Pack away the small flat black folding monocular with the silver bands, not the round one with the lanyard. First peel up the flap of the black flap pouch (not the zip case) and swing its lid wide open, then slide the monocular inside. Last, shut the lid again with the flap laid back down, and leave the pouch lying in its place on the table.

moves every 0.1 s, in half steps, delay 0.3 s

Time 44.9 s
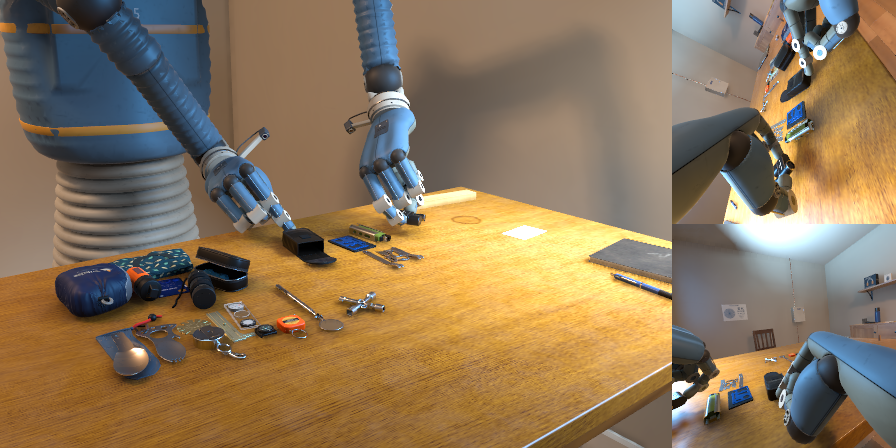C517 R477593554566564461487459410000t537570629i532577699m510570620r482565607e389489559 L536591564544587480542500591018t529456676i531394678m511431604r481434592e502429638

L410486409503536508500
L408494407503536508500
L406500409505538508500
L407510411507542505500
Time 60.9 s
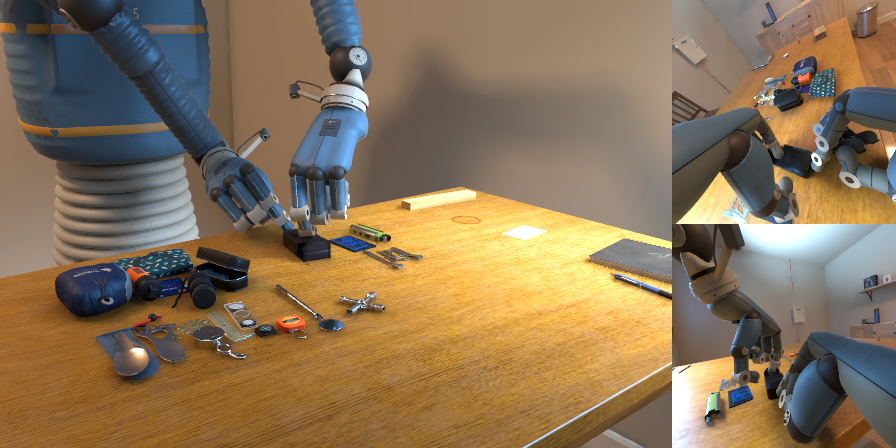C517 R476594555566564460487458410000t537570629i532577698m510570620r482565607e390489560 L493590544504600508530491595026t529461676i530390679m511430619r481435606e473428616

L495502507
hold
hold
hold
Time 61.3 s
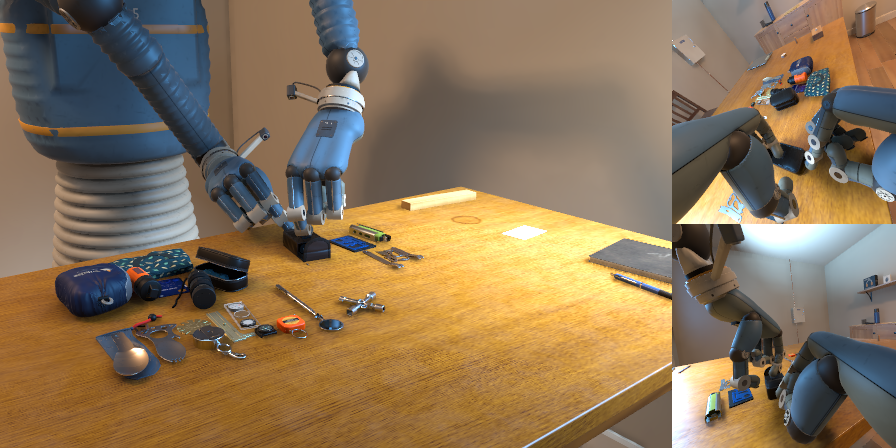C517 R477594555566564460487458410000t537570629i532577699m510570620r482565607e390489560 L492591546504600509530490595026t529461676i530389679m511430619r481435606e475428617

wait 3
L496498502
hold
hold
L497482494
L501468488
L507460473
L514464462
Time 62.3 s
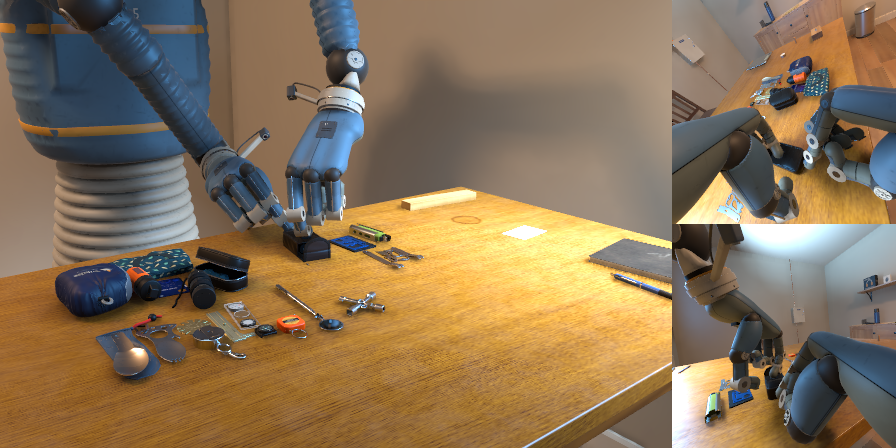C517 R477594555566564460487458410000t537570629i532577699m510570620r482565607e390489560 L491591547504600509530490595026t529461676i530389679m511430620r481435606e475428617

L521474452
L527484445
L526494443
L525504447
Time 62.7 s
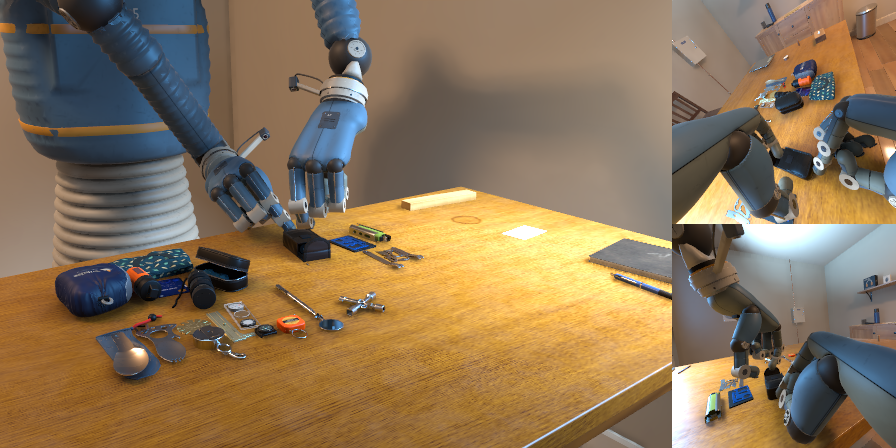C517 R476594555566564460487458410000t537570629i532577699m510570620r482565607e390489560 L494586541503600509531490595026t529461676i530389679m511430619r481435606e470427615

L521514454
L516524464
L508532477
L501538490
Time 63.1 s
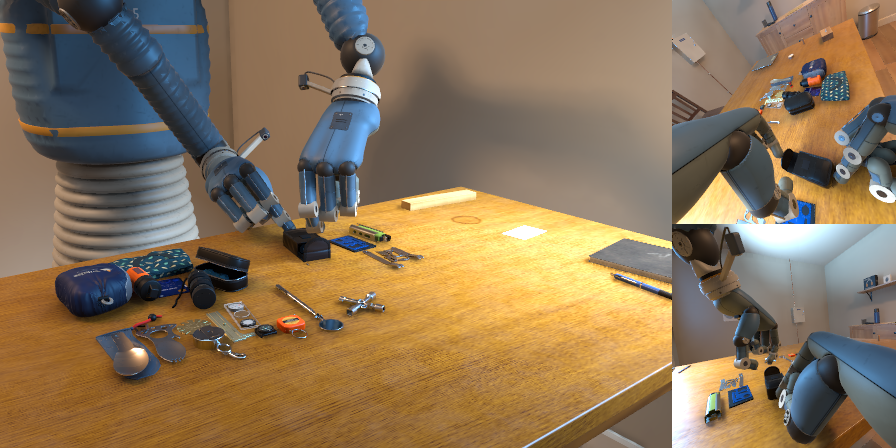C517 R477594555565564460487458410000t537570629i532577699m510570620r482565607e390489560 L498586533503599510531490595026t529461676i530389679m511430620r481435606e467433612

L498538502
L495532511
L492520517e519526504
L490508519
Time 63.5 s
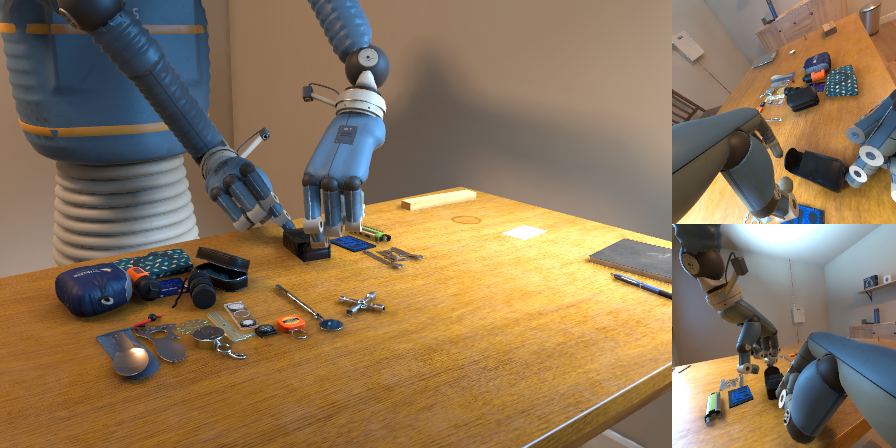C517 R476594555565564460487458410000t537570629i532577699m510570620r482565607e390489560 L500591529503599510531489595026t529461676i530389679m511430620r481435606e467442610

L488494521
L488484521
L486476524
L487476525
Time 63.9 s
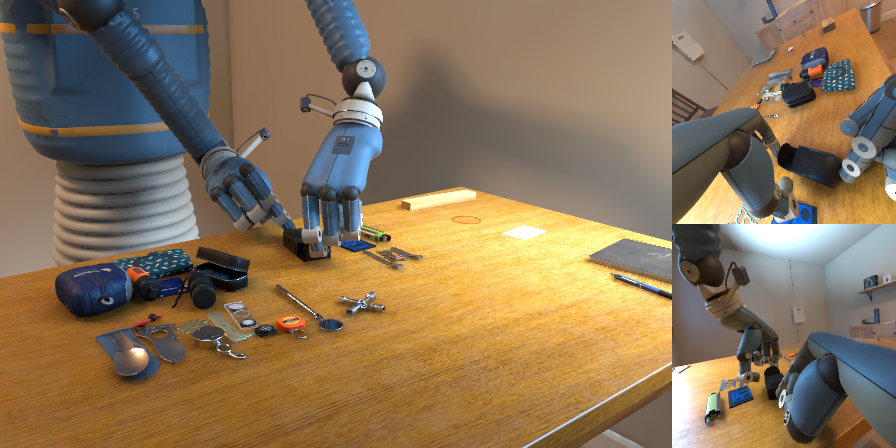C517 R477594555566564460487458410000t537570629i532577699m510570620r482565607e390489560 L499595531504600509530490595026t529461676i530389679m511430620r481435606e469443611

L485476526
L487480525
Ri500499500 L488486521
hold
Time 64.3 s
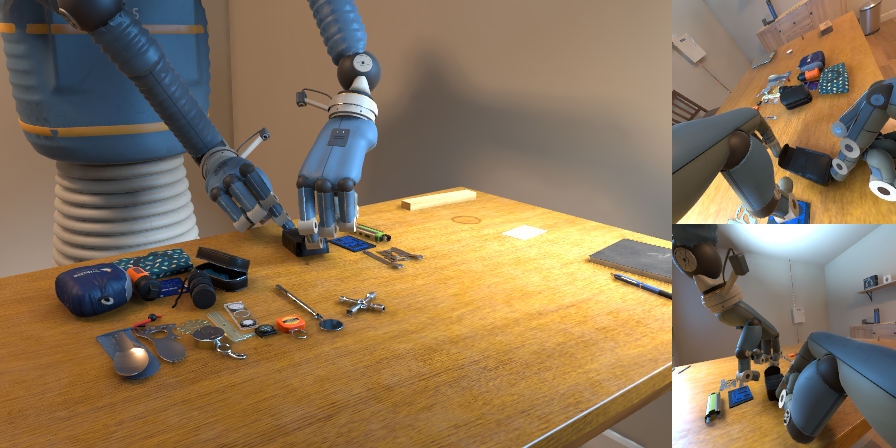C517 R477594555566564460487458410000t537570629i532577699m510570620r482565607e390489560 L497592535504600508530491595026t529461676i530389679m511430620r481435606e470436612

hold
L496496502
hold
hold
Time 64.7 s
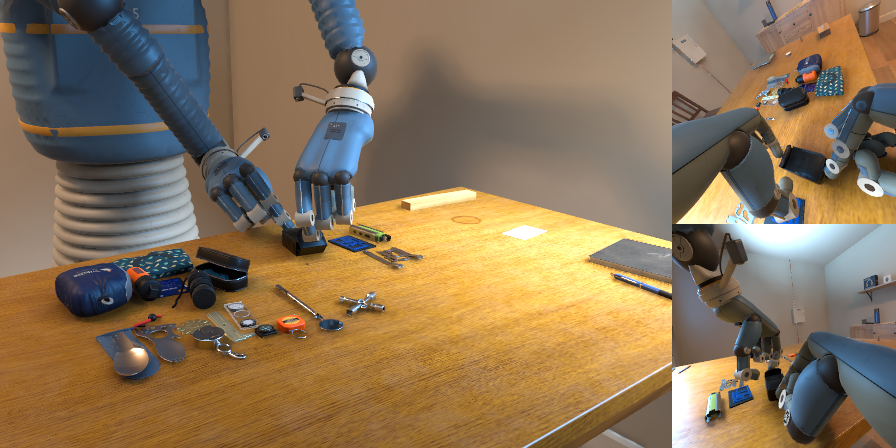C517 R476594555566564460487458410000t537570629i532577698m510570620r482565607e390489560 L496590537504600508530491595026t529461676i530389679m511430620r481435606e471433613

L491494513
L487492525
L481492534
Ri500501500 L481494534e517496508
